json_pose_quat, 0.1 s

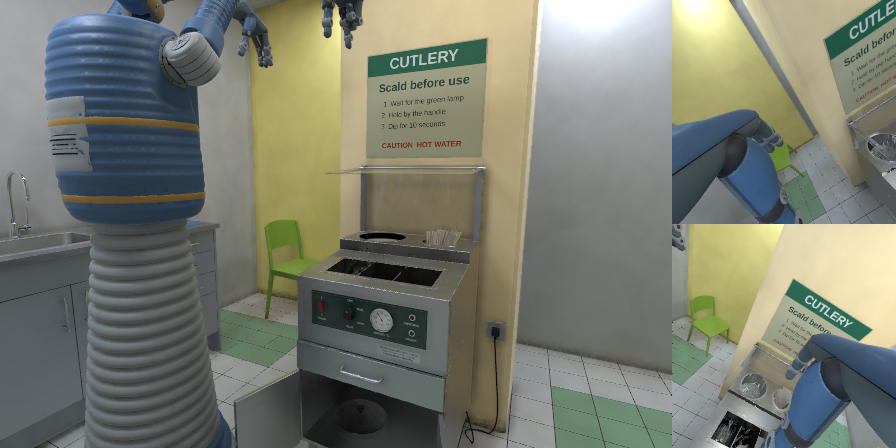R 408 -580 1595, 2 3 -100, 100 -2 2, 82, tips 27 -1 200, 27 145 199, 11 70 120, -19 64 106. L 598 -43 1645, 0 0 -100, -100 0 0, 154, tips 26 17 196, 37 -167 198, 7 -168 200, -22 -169 194. Camera -804 -1235 1147, 87 48 -15, 48 -88 0
{"right": {"position": [0.408, -0.580, 1.595], "rotation": [0.005, -0.714, -0.700, -0.018], "gripper": 0.082, "thumb": [0.027, -0.001, 0.200], "index": [0.027, 0.145, 0.199], "middle": [0.011, 0.070, 0.120], "ring": [-0.019, 0.064, 0.106]}, "left": {"position": [0.598, -0.043, 1.645], "rotation": [0.001, -0.707, 0.707, 0.001], "gripper": 0.154, "thumb": [0.026, 0.017, 0.196], "index": [0.037, -0.167, 0.198], "middle": [0.007, -0.168, 0.200], "ring": [-0.022, -0.169, 0.194]}}

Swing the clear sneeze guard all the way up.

{"right": {"position": [0.442, -0.593, 1.540], "rotation": [0.001, -0.719, -0.693, -0.049], "gripper": 0.073, "thumb": [0.027, 0.003, 0.198], "index": [0.027, 0.131, 0.199]}, "left": {"position": [0.599, -0.044, 1.645]}}
